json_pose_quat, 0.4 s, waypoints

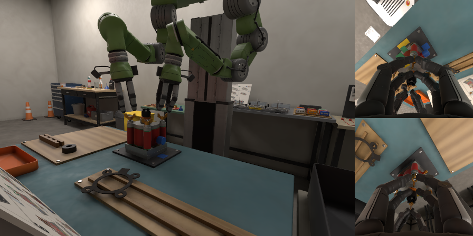R 474 -42 171, -12 12 -99, -62 -78 -2, 7, tips 18 -11 146, 18 12 146, -18 12 146, -18 -12 146. L 386 46 172, 12 -12 -99, 63 78 -2, 1, tips 18 9 145, 18 -8 145, -18 -8 145, -18 7 145. Base. Camera 889 427 263, -82 -53 -20, -55 84 3
{"right": {"position": [0.474, -0.042, 0.171], "rotation": [0.037, -0.941, 0.327, 0.076], "gripper": 0.007, "thumb": [0.018, -0.011, 0.146], "index": [0.018, 0.012, 0.146], "middle": [-0.018, 0.012, 0.146], "ring": [-0.018, -0.012, 0.146]}, "left": {"position": [0.386, 0.046, 0.172], "rotation": [0.077, 0.332, 0.939, -0.039], "gripper": 0.001, "thumb": [0.018, 0.009, 0.145], "index": [0.018, -0.008, 0.145], "middle": [-0.018, -0.008, 0.145], "ring": [-0.018, 0.007, 0.145]}, "base": [0.000, 0.000, 0.000]}

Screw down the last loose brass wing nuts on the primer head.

{"right": {"position": [0.475, -0.044, 0.171], "rotation": [0.097, -0.990, -0.058, 0.086], "gripper": 0.003, "thumb": [0.018, -0.008, 0.145], "index": [0.018, 0.007, 0.145], "middle": [-0.018, 0.007, 0.145], "ring": [-0.018, -0.008, 0.145]}, "left": {"position": [0.386, 0.047, 0.170], "rotation": [0.086, -0.057, 0.990, -0.098], "gripper": 0.004, "thumb": [0.018, 0.011, 0.147], "index": [0.018, -0.010, 0.147], "middle": [-0.018, -0.010, 0.147], "ring": [-0.018, 0.010, 0.146]}}
